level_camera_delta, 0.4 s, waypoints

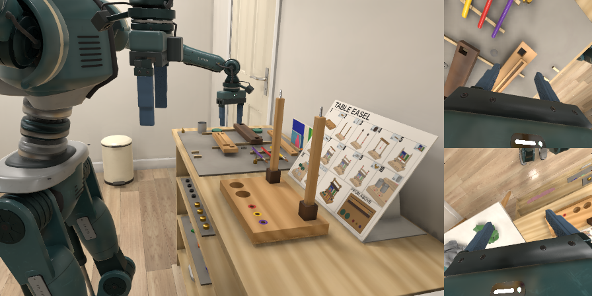R -105 130 558, 0 100 0, 1 0 100, 110. L 48 350 1321, 2 100 -5, -80 -1 -60, 74. Base. Camera 483, 1 33 94, 100 -4 0

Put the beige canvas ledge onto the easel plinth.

R500500500 L473563592501551497499 B500500500
